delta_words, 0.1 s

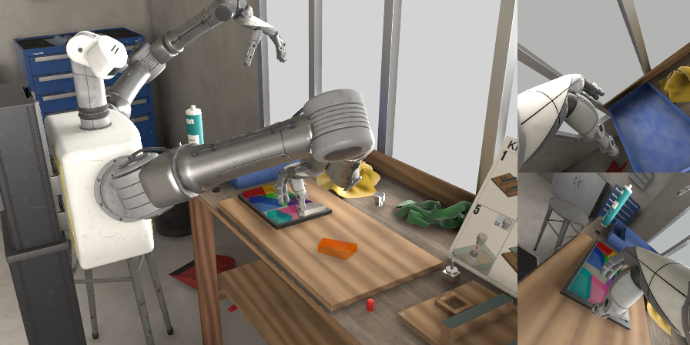R 60 634 1260, -5 100 8, -46 -9 89, 62, tips 12 12 134, 26 90 136, 7 90 136, -11 44 71. L 9 356 1744, 0 100 0, -90 0 -44, 104, tips 9 10 133, 25 -112 135, 6 -113 135, -11 -113 131. Camera 688, -2 39 92, 100 4 0

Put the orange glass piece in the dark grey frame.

R right 3 up 17 near 6 ccw 1 open 1t500499500i500500500m500500500r500500501 L right 0 tipaway 0
